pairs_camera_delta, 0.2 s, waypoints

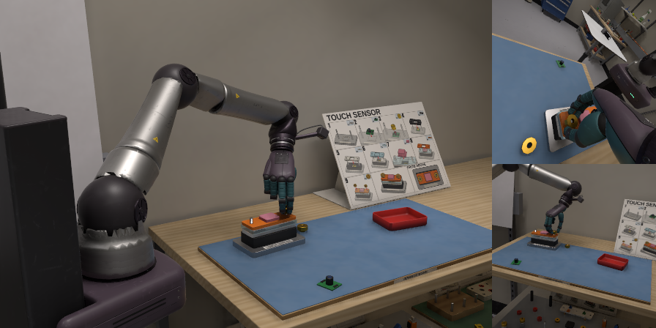R 101 105 1400, 1 96 26, -12 26 -96, 23, tips 16 28 125, 24 66 125, 6 66 126, -10 40 66, -22 39 59. Base. Camera 571, -1 -96 -26

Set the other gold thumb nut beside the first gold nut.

position x=+0 y=+0 z=+0 rotation rx=-0.5 ry=-28.8 rz=-7.8 grip=-2 thumb thumb_x=+0 thumb_y=+3 thumb_z=-1 index index_x=+0 index_y=-4 index_z=+0 middle middle_x=+0 middle_y=-2 middle_z=-1 ring ring_x=+0 ring_y=+0 ring_z=-1 little little_x=+0 little_y=+0 little_z=+0 | base forward=+0 left=+0 turn_left=+0.0
